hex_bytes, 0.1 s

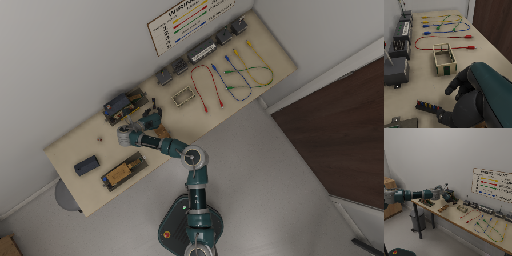R -187 1221 218, -3 80 60, 100 -2 9, 16, tips 15 25 124, 15 68 125, 7 43 74, -10 40 66, -22 39 60. Base. Camera 1277, 0 99 10, 100 0 0

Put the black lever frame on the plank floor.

7FE7F484C80B7FF80AD54800800800800800800800800800800800800800800800800800800
